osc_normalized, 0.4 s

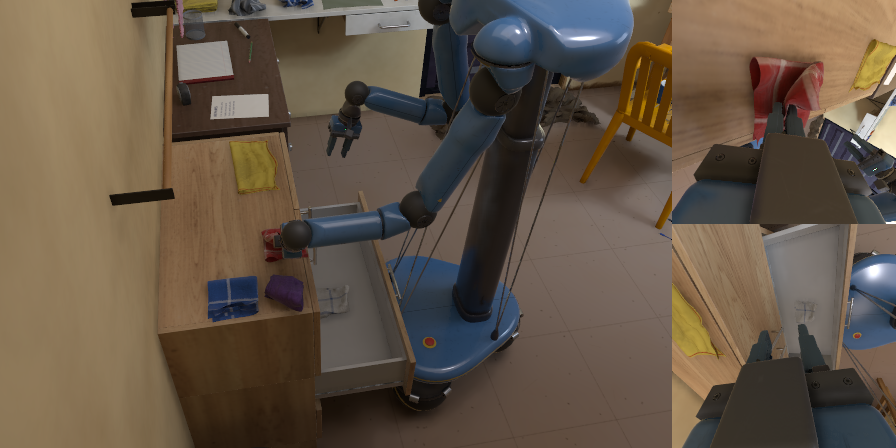R 353 -250 853, 27 0 -96, -96 -1 -27, 40. L 559 116 831, 7 -62 -79, -5 -79 61, 8. Base. Camera 643 1333 2124, -13 -70 -71, -98 17 1

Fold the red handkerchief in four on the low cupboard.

[0.000, 0.000, 0.000, 0.000, 0.000, 0.000, 0.15, 0.002, 0.002, -0.008, 0.000, 0.000, 0.007, 0.91, 0.000, 0.000, 0.000]
